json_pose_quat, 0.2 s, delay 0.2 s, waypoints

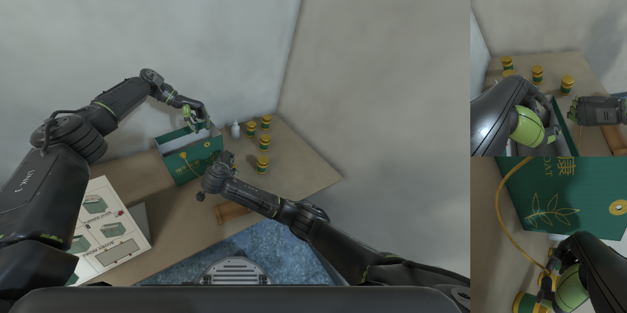R 499 4 870, 37 -62 -69, 86 51 0, 5, tips 17 30 106, 19 55 108, 6 45 64, -10 42 57, -22 42 52. L 566 128 1024, -53 -31 -79, -52 86 1, 14, tips 16 -26 124, 15 -68 125, 6 -44 74, -10 -40 66, -21 -39 59. Base. Head 0 50. Camera 101 2 1412, 64 0 -77, 0 -100 0
{"right": {"position": [0.499, 0.004, 0.870], "rotation": [0.340, 0.455, 0.800, -0.194], "gripper": 0.005, "thumb": [0.017, 0.030, 0.106], "index": [0.019, 0.055, 0.108], "middle": [0.006, 0.045, 0.064], "ring": [-0.010, 0.042, 0.057], "little": [-0.022, 0.042, 0.052]}, "left": {"position": [0.566, 0.128, 1.024], "rotation": [0.313, 0.255, -0.911, 0.082], "gripper": 0.014, "thumb": [0.016, -0.026, 0.124], "index": [0.015, -0.068, 0.125], "middle": [0.006, -0.044, 0.074], "ring": [-0.010, -0.040, 0.066], "little": [-0.021, -0.039, 0.059]}, "base": [0.000, 0.000, 0.000], "head": [-0.001, 0.871]}

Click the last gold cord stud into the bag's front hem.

{"right": {"position": [0.496, 0.008, 0.909], "rotation": [0.335, 0.358, 0.865, -0.106], "gripper": 0.002, "thumb": [0.017, 0.031, 0.105], "index": [0.020, 0.051, 0.105], "middle": [0.006, 0.045, 0.065], "ring": [-0.010, 0.043, 0.057], "little": [-0.021, 0.041, 0.051]}, "left": {"position": [0.566, 0.128, 1.016], "rotation": [0.308, 0.254, -0.913, 0.082], "thumb": [0.015, -0.026, 0.124], "index": [0.015, -0.068, 0.126], "ring": [-0.010, -0.040, 0.065], "little": [-0.021, -0.040, 0.060]}, "base": [0.000, 0.000, -0.001], "head": [0.000, 0.871]}
